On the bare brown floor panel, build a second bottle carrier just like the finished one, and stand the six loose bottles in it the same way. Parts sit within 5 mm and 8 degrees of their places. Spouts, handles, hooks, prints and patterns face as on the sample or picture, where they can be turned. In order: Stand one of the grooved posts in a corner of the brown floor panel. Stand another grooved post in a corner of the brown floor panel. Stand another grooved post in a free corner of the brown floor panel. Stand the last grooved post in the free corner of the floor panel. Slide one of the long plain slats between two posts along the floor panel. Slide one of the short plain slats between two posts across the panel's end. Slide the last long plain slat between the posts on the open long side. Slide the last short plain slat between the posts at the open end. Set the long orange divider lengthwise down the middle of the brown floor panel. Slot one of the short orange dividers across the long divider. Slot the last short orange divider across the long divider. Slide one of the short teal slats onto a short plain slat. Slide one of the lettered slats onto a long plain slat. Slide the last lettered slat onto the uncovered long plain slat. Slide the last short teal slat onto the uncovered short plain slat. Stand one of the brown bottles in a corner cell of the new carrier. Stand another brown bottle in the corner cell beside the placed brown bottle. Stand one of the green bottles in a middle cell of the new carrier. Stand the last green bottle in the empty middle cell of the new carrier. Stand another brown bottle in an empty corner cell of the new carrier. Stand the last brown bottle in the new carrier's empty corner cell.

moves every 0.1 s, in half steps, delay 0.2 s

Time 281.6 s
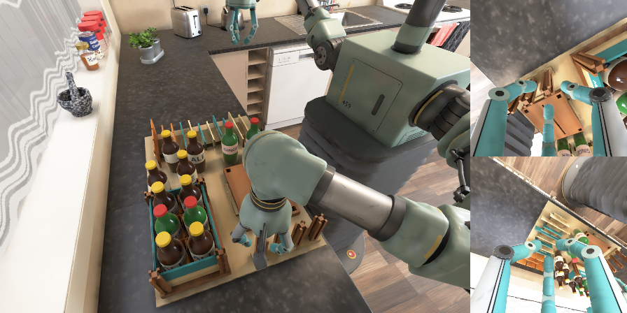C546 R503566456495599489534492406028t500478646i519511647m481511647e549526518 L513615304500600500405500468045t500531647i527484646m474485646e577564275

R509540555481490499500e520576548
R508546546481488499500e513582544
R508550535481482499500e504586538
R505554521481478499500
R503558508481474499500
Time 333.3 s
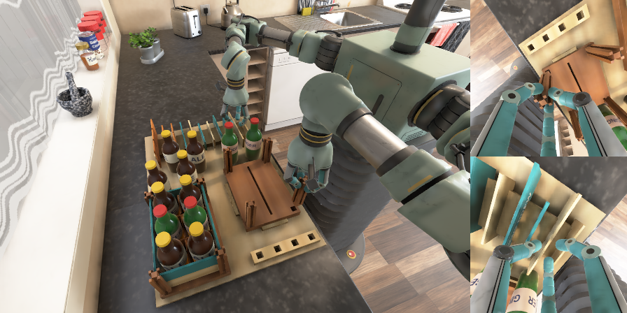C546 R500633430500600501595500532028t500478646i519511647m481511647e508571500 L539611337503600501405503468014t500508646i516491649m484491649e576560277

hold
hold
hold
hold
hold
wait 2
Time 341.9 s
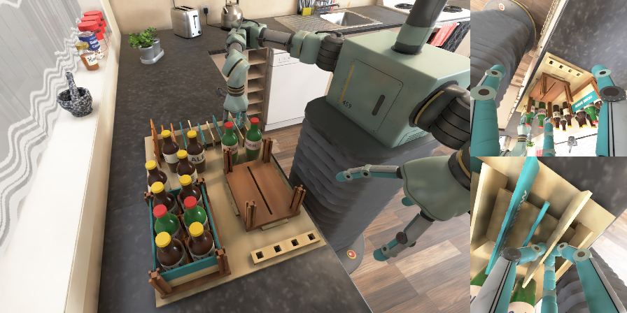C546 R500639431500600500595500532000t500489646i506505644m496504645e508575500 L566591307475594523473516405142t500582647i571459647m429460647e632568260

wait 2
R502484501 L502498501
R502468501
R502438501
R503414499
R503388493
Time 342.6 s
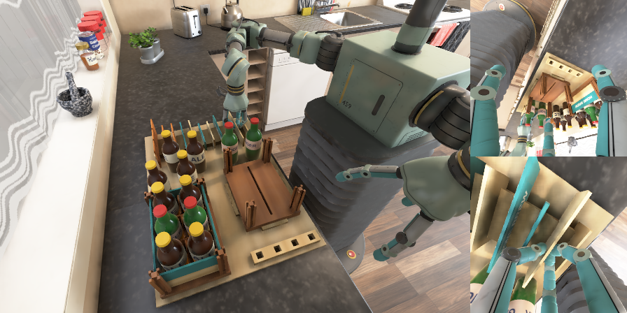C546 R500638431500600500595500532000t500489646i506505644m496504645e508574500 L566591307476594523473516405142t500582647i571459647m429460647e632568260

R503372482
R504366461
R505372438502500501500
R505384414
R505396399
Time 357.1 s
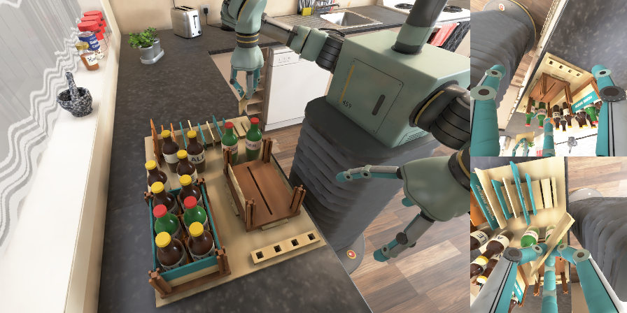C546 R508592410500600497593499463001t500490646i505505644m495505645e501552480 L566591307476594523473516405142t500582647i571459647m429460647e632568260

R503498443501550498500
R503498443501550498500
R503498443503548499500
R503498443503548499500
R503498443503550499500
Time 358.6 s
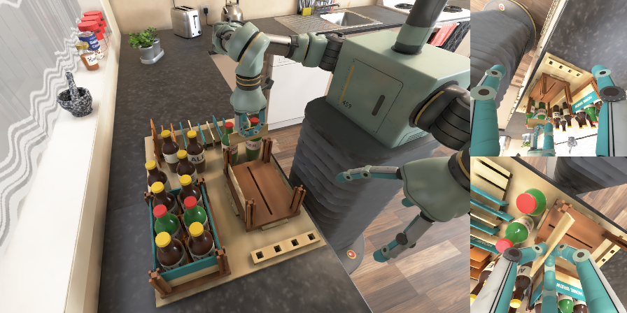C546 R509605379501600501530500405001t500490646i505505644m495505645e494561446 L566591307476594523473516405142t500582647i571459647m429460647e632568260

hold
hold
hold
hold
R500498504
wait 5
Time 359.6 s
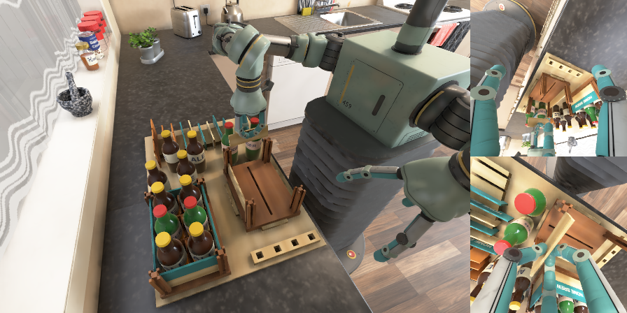C546 R509606379501600501531500405001t500490646i505505644m495505645e494562446 L566591307476594523473516405142t500582647i571459647m429460647e632568260

R499500504501500498500
R497504503503500497500
R497512503
R499520504
R499522502
R499520504
R499516502499500502500
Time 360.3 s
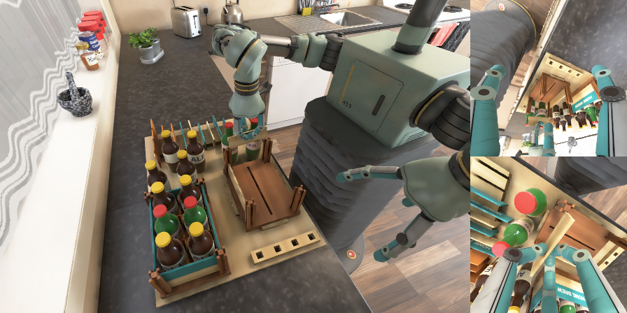C546 R508608379503600502531501405001t500490646i505505644m495505645e494563446 L566591307476594523473516405142t500582647i571459647m429460647e632568260

R501518503499500504500
R505522504496500509500
R507528505496500511500
R507542505495498513500
R506556502496498511500
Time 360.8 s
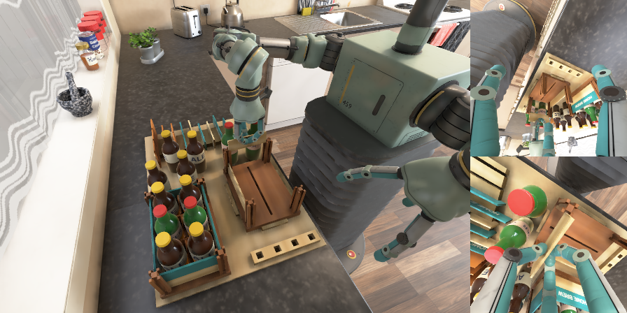C546 R508611379501600502531501405001t500490646i505505644m495505645e494566446 L566591307476594523473516405142t500582647i571459647m429460647e632568260

R503574503
R503586503499498504500
R503588503
R503582503
R503564503
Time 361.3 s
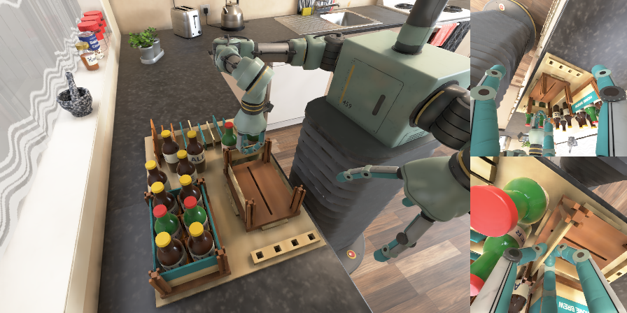C546 R508624379494600499532501405000t500490646i505505644m495505645e493573447 L566591307476594523473516405142t500582647i571459647m429460647e632568260

R503546503
R503526503
hold
hold
hold
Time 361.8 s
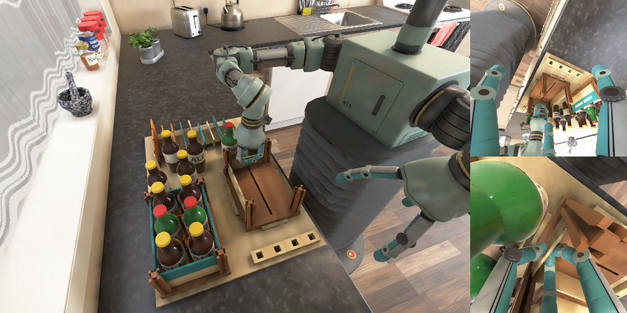C546 R509634379493600499532501405000t500490646i505505644m495505645e493582447 L566591307476594523473516405142t500582647i571459647m429460647e632568260

Rt500521487i478485481m524484479
Rt500508496i492494495m509494494
Rt500499500i501500500m499500500
Rt500498500i502501500m499501500
Rt500497500i502501500m498501500
Rt500497500i503501500m497501500
Rt500490500i509504501m488505500
Rt500493500i511504501m487505500
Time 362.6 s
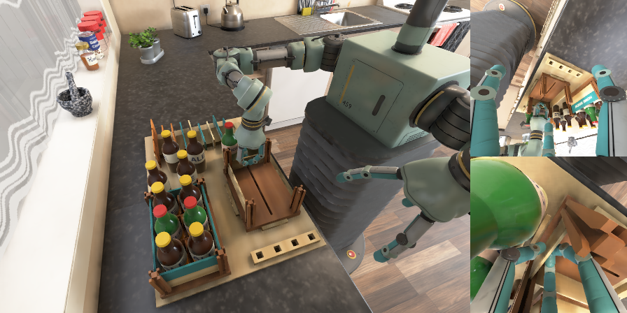C546 R509636379494600499532501405007t500486646i508507645m493507646e493582447 L566591307476594523473516405142t500582647i571459647m429460647e632568260

Ri508503501m491503500
Rm497501501
hold
Ri501500501
R501496503
R501488503
R501474503
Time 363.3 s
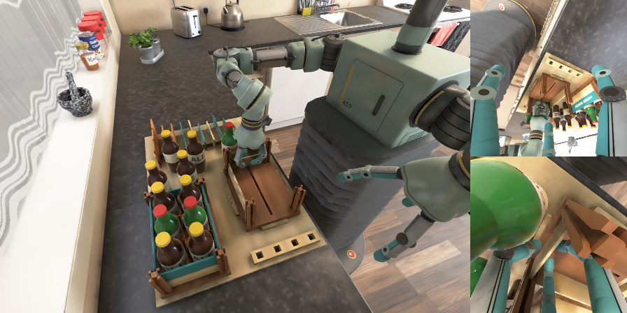C546 R509635379494600499532501405027t500478646i518511646m481511647e493582447 L566591307476594523473516405142t500582647i571459647m429460647e632568260

R501448503
R501420503
R495392507500496500500
R489370513500488500500
R474362522501478498500
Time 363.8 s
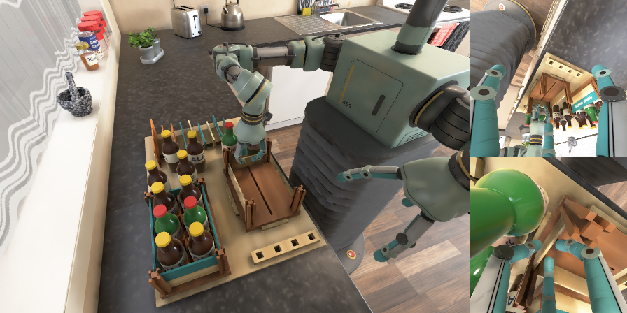C546 R509631379494600499532501405027t500478646i519511647m481511647e493578447 L566591307476594523473516405142t500582647i571459647m429460647e632568260

R464364531501466498500
R453388539501458498500
R447418544501452498500
R444452545503450499500
R443476547503448499500
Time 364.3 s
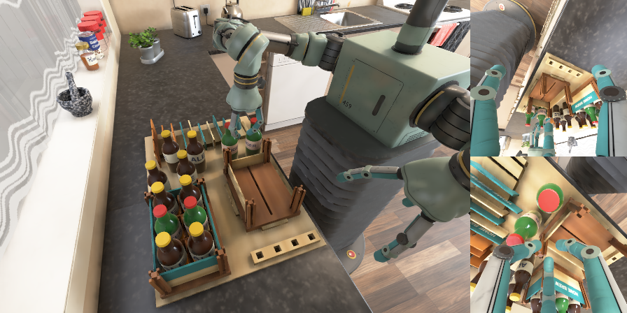C546 R503604383495600499547501412027t500478646i519511647m481511647e495559452 L566591307476594523473516405142t500582647i571459647m429460647e632568260

R443490547502448501500
R443496547502448501500
R443498547502448501500
R443498547503448499500
R443498547503448499500
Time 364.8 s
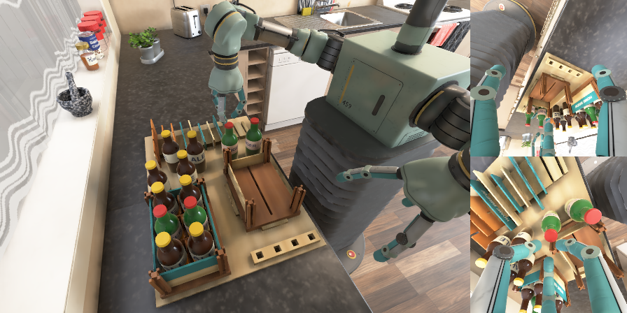C546 R492598392496600498575502434027t500478646i519511647m481511647e497553462 L566591307476594523473516405142t500582647i571459647m429460647e632568260

R444500545501448498500
R444504545500448500500
R444512545500448500500
R443534547503448499500
R444556545503448499500
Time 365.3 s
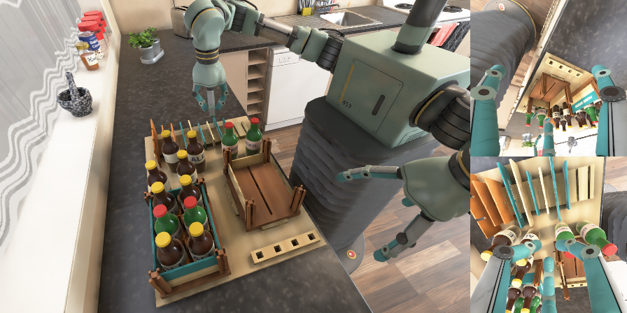C546 R480598401498600498594501465027t500478646i519511647m481511647e499551469 L566591307476594523473516405142t500582647i571459647m429460647e633568260

R443580547503448499500
R444592545502448501500
R444600545502448501500
R446602546502450501500
R453600539500456500500
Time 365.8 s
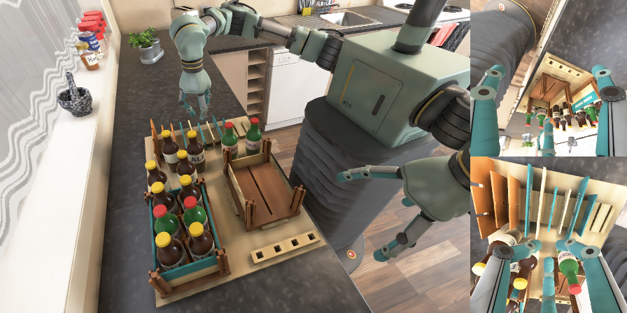C546 R469607408500600499600500497027t500478646i519511647m481511647e498556474 L566591307476594523473516405142t500582647i571459647m429460647e633568260

R461592534500464500500
R476570523500476500500
R489548513
R498524506502494501500
hold
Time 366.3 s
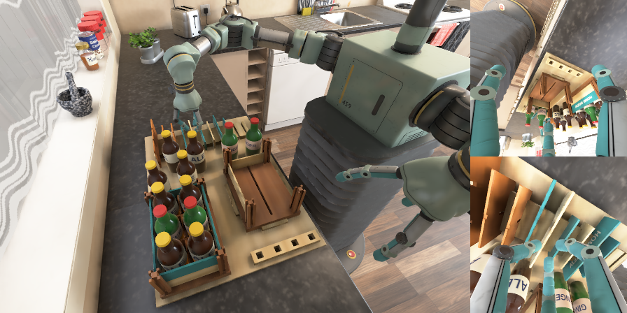C546 R458629417500600500596500529027t500478646i519511647m481511647e497566476 L566591307476594523473516405142t500582647i571459647m429460647e633568260

hold
R502498501
hold
hold
hold
hold
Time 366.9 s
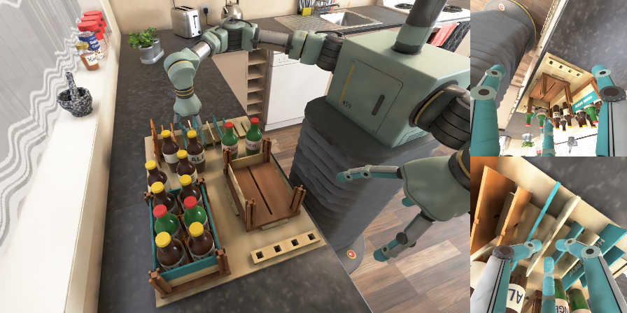C546 R458633417500600501595500532027t500478646i519511647m481511647e497568476 L566591307476594523473516405142t500582647i571459647m429460647e633568260

hold
R503496499
hold
hold
hold
R501498503
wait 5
R504512501497500501500t500504500i495497500m504497500
R506526502
R506536502t500504500i495497500m504497500
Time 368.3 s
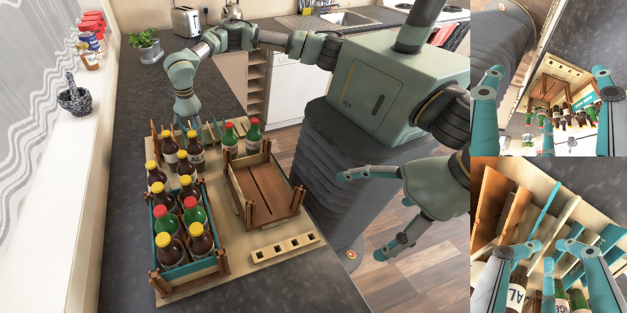C546 R458633417500600501595500532027t500478646i519511647m481511647e497568476 L566591307476594523473516405142t500582647i571459647m429460647e633568260

R504536501t500504501i495497500m505497500
R502524501t500504501i495497500m505498500
Rt500505500i495497500m505497500
Rt500506500i495497500m505497500
Rt500501499i499499499m505497499
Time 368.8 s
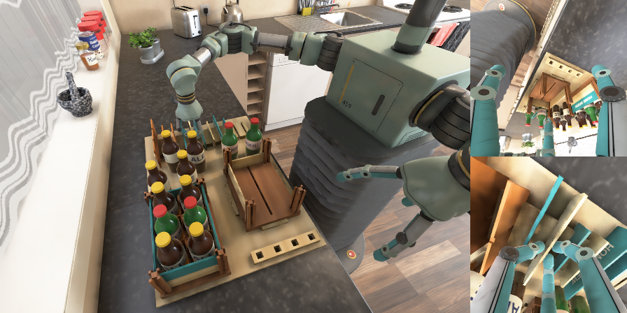C546 R458639417500600500595500532013t500485647i512507647m488507647e497571476 L566591307476594523473516405142t500582647i571459647m429460647e633568260

Rm506496499
Rt500503499i497498499m502498499
Rt500515494i484490491m514491491
Rt500525486i472484479m525484478
Rt500531479i467480468m532480468
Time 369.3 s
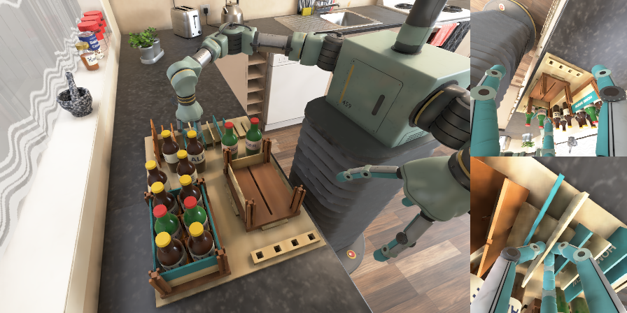C546 R458639417500600499595500532006t500486647i509506647m493505647e497572476 L566591307476594523473516405142t500582647i571459647m429460647e633568260

hold
hold
R504484501
R504466501
R502436501
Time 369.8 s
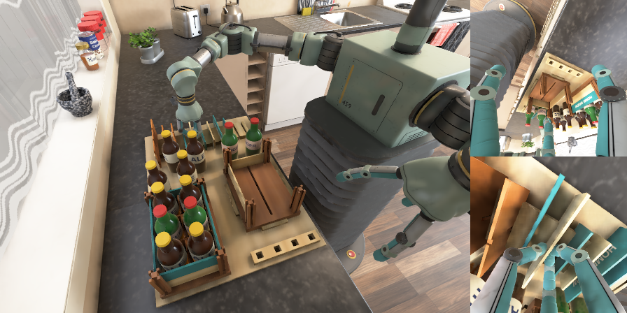C546 R458639417500600499595500532000t500489646i504505645m495505646e497572476 L566591307476594523473516405142t500582647i571459647m429460647e633568260

R504412501
R510386497
R519370490
R537366476
R555370463
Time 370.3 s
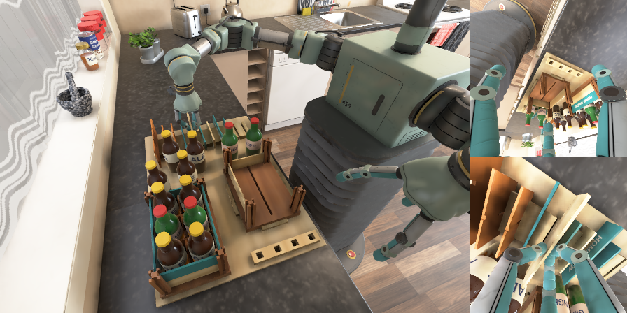C546 R458630417500600499595500532000t500489646i504505645m494505646e498565477 L566591307476594523473516405142t500582647i571459647m429460647e633568260

R573382451503500499500
R585394441
R598414431
R607436423502498501500
R615462420
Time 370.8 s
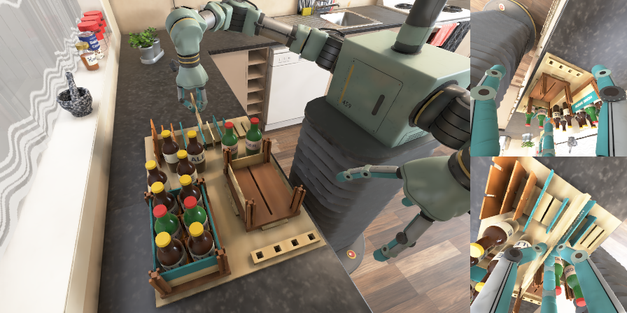C546 R469602409500600500595500532000t500489646i504505645m494505646e500550473 L566591307476594523473516405142t500582647i571459647m429460647e633568260

R618482417504498501500
R621492416
R621498414
R621498414503500499500
R621498414
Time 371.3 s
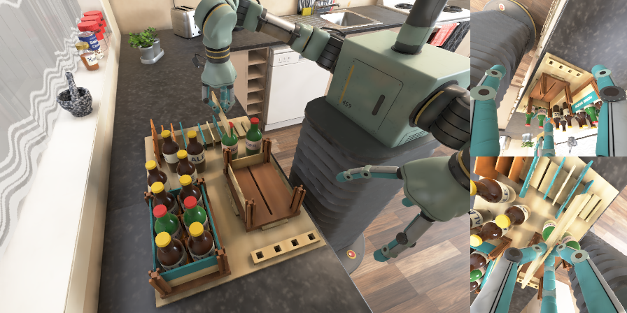C546 R491594393499600502594501533000t500489646i504505645m494505646e500544461 L566591307476594523473516405142t500582647i571459647m429460647e632568260

R621498416
R621498416502500501500
R620500418
R614506422e520510381
R596528436
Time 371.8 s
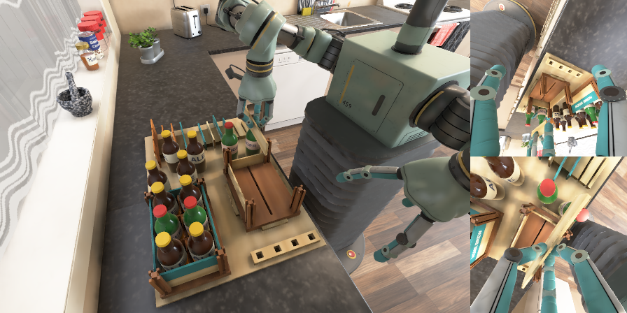C546 R515594375498600504594500533000t500489646i504505645m494505646e500543441 L566591307476594523473516405142t500582647i571459647m429460647e632568260

R570552452500498500500
R542560474
R520554488
R507532498
hold
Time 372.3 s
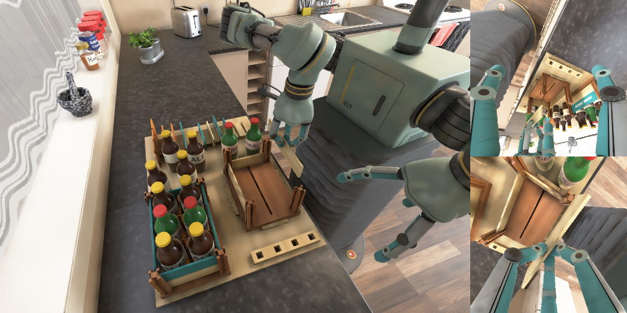C546 R534601362498600505594501534000t500489646i504505645m494505646e503548421 L566591307476594523473516405142t500582647i571459647m429460647e632568260

R503502503
hold
hold
R501498503
hold
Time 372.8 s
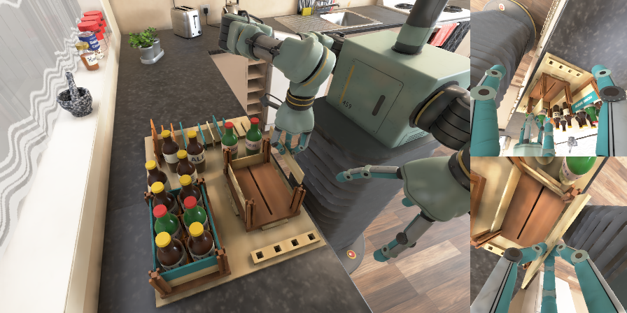C546 R534605361498600505594500534000t500489646i504505645m494505646e502551420 L566591307476594523473516405142t500582647i571459647m429460647e632568260

hold
R500498506
hold
R500498504
hold
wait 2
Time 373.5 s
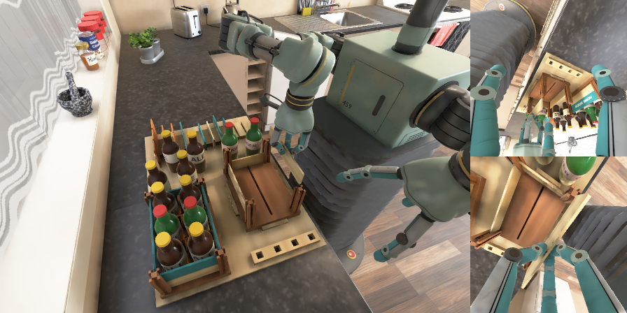C546 R534605361498600505594500534000t500489646i504505645m494505646e502551420 L566591307476594523473516405142t500582647i571459647m429460647e632568260

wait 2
R500500504501500503500
R500504506501498503500
R500512506
R500518504
R501520503
R503518499
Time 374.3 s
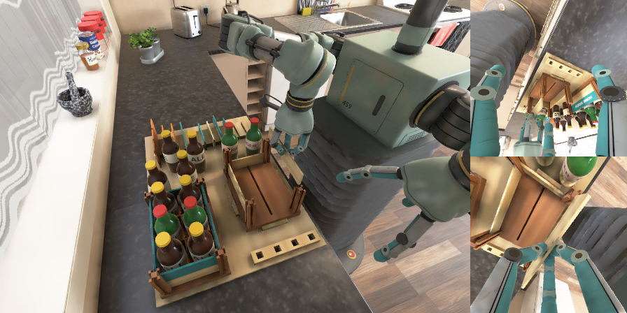C546 R534607362497600505594501534000t500489646i504505645m494505646e502551420 L566591307476594523473516405142t500582647i571459647m429460647e632568260

R502518501
R503518503497500501500
R502522505494500500500i469480470
R502526507493500497500
R502540507491502496500
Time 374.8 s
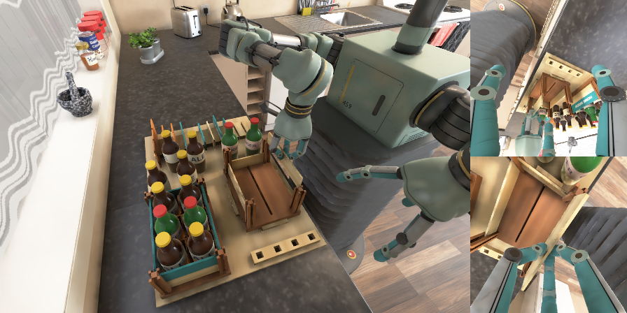C546 R534611362497600505594502534000t500489646i504505645m495505646e501554419 L566591307476594523473516405142t500582647i571459647m429460647e632568260

R502556505
R502576505
R503588503498502499500
R502590505
R501582503
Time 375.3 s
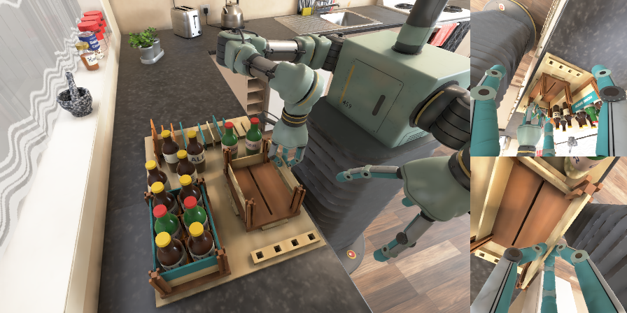C546 R534620362498600500594502534000t500489646i504505645m495505646e499561422 L566591307476594523473516405142t500582647i571459647m429460647e632568260

R501564503
R502546501m531480470
hold
hold
R501508503
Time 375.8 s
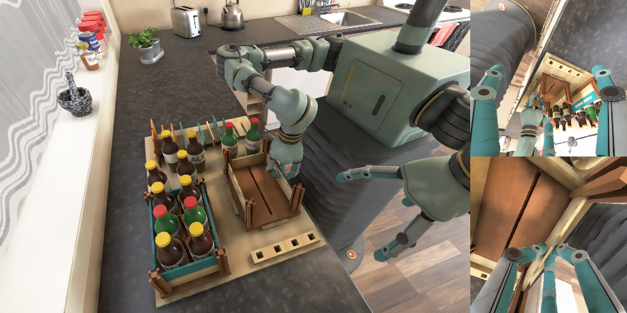C546 R534633362498600500594502533000t500489646i504505645m495505646e498572422 L566591307476594523473516405142t500582647i571459647m429460647e632568260

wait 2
Rt500515492i483489487m518489487
Rt500499500i499500500m501500500
Rt500499500i501501500m499501500
Rt500498500i502501500m498501500
Rt500497499i502501499m498501499
Rt500492500i508503500m492503500
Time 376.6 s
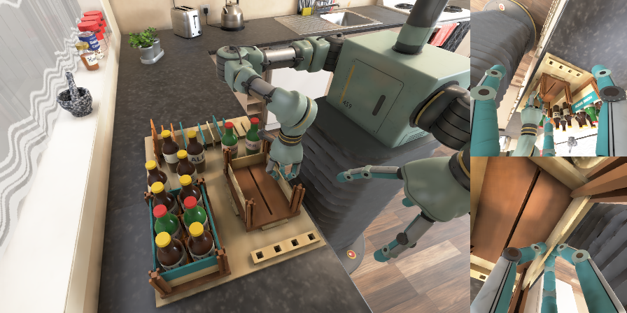C546 R534635362498600500594502533005t500487647i506506646m493506647e498573421 L566591307476594523473516405142t500582647i571459647m429460647e632568260

Rt500490500i513505500m488505500
Rt500494500
Ri506502500m495502500
hold
Ri500500501
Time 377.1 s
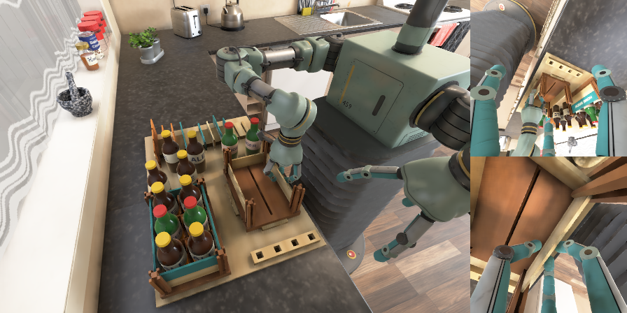C546 R534635362498600500594502533026t500478646i517511646m483511646e498573421 L566591307476594523473516405142t500582647i571459647m429460647e632568260

hold
R501492503
R501484503
R501466503
R499448502
R491426512
R479410526
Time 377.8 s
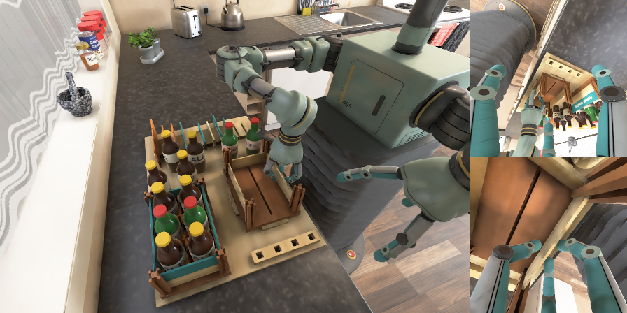C546 R534634362498600500594502533028t500478646i519511647m481511646e498572422 L566591307476594523473516405142t500582647i571459647m429460647e632568260

R459402546
R440402567
R425406583
R418410590
R412420595501500498500
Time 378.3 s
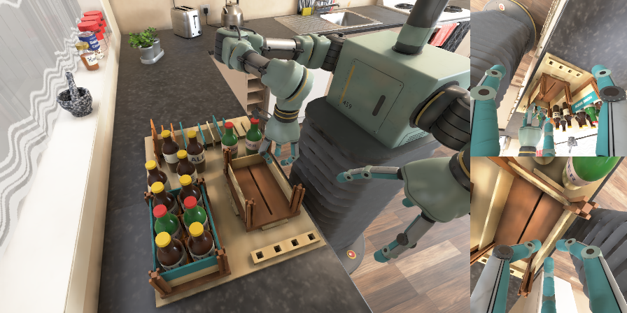C546 R529617368498600500594502533028t500478646i519511647m481511646e497560430 L566591307476594523473516405142t500582647i571459647m429460647e632568260

R408436599
R404456604
R400476607
R398492608500502500500
R397508610
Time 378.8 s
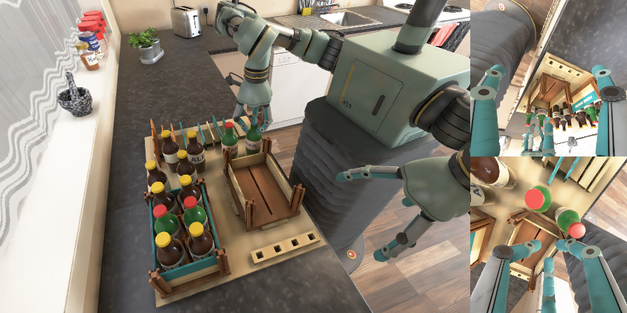C546 R513603384499600500594501533028t500478646i519511647m481511646e497550455 L566591307476594523473516405142t500582647i571459647m429460647e632568260

R401528605
R408552599
R415576592502500501500
R422594586
R432606575
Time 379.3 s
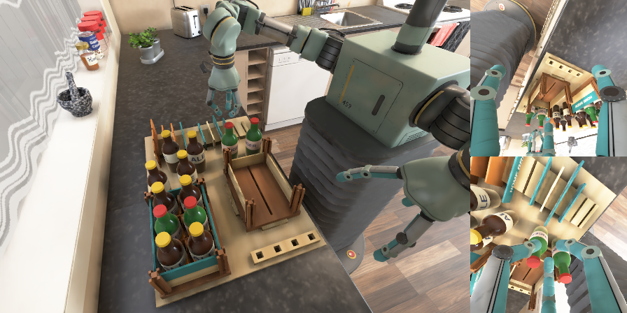C546 R490605407500600499595500532028t500478646i519511647m481511646e500552477 L566591307476594523473516405142t500582647i571459647m429460647e632568260

R444612562
R461602545
R478580528
R492550514
R499524504
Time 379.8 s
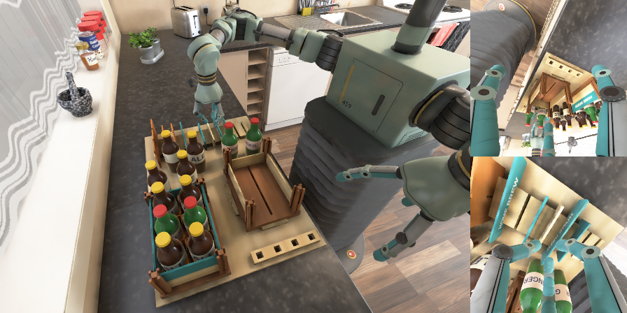C546 R476626422500600500595500532028t500478646i519511647m481511646e502564487 L566591307476594523473516405142t500582647i571459647m429460647e632568260

R502508501500502500500
R502500501
hold
hold
hold
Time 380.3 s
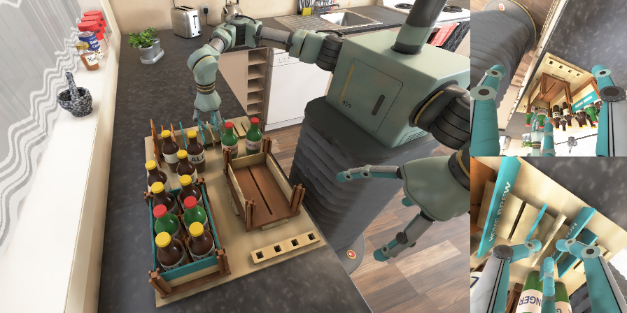C546 R475632423500600500595500532028t500478646i519511647m481511646e502568488 L566591307476594523473516405142t500582647i571459647m429460647e632568260

hold
R503496499
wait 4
R503498503 L501498503
R503498508 L499498504 B500500502
R504498512500502500500 L493498506500502500500 B500500505
R505498519 L489498506 B500500509
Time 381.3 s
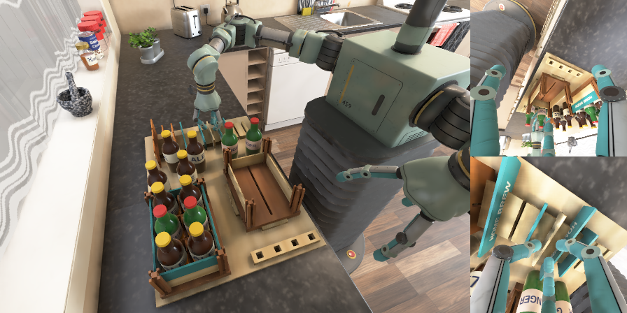C546 R475632423500600500595500531028t500478646i519511647m481511646e502568488 L566591307476594523473516405142t500582647i571459647m429460647e632568260

R506496524500504500500 L486498509500504500500 B500500511
R507498531500506500500 L481498510500506500500 B500499513
R508496535500508500500 L478498513500508500500 B500499515
R507498542500510500500 L475496516500510500500 B500499518
R509498549500510500500 L471496519500510500500 B500500520
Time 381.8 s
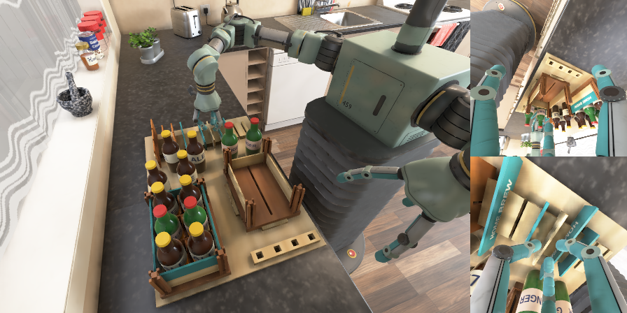C546 R475632422500600500595500533028t500478646i519511647m481511646e501568488 L566591307475594523474516405142t500582647i571459647m429460647e633567260

R510498551500510500500 L469498518500510500500 B500500521
R511498554500510500500 L465498519500510500500 B500500522
R511496556500512500500 L464498520500512500500 B500499523
R512498558500512500500 L462498522500512500500 B500499525
R511498560500512500500 L461498523500512500500 B500499525
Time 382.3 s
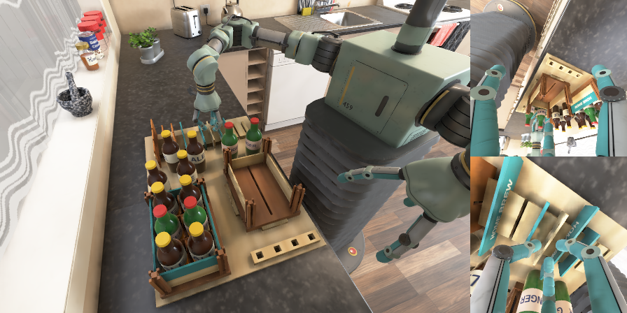C546 R475632422500600500595500533028t500478646i519511647m481511646e499569488 L566591306476594523474517405142t500582647i571459647m429460647e635567262

R513498561500512500500 L459498523499512502500 B500499525
R511496560500512500500 L460498521499512502500 B500499525
R512498558500512500500 L462498522499512502500 B500499525
R512498558500512500500 L462498520500512500500 B500500524
R513498554500512500500 L465498519500512500500 B500500523
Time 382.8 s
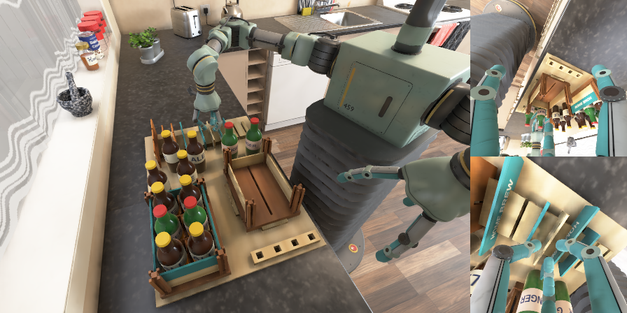C546 R475632422500600500594500533028t500478646i519511647m481511646e497570489 L566591307476594523474516405142t500582647i571459647m429460647e637566264

R512498552500512500500 L467498517500512500500 B500500521
R510496547500510500500 L469496518502510501500 B500499520
R509496544502510501500 L472496517502508501500 B500499518
R508496540502508501500 L475498516500508500500 B500499516
R508498535500508500500 L478498513 B500500513
